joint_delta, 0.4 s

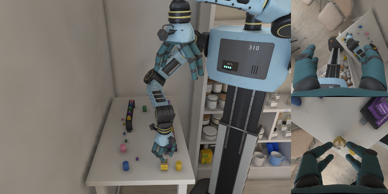R joints 27 41 -53 105 -135 89 59, 404 -183 98, 0 0 -100, -99 17 0, 31, tips 18 -23 131, 19 24 131, -19 24 131, -19 -24 131. L joints 126 -14 -103 42 -51 102 -34, 467 -91 542, 0 0 -100, 0 -100 0, 112, tips 19 66 131, 19 -66 131, -19 -66 131, -19 66 131. Torso joints 896. Base. Camera 953 201 741, -67 -59 -46, -64 77 -4

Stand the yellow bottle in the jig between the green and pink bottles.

R488481476442472447472490t500507500i500495500m500492500r500508500 B500500500
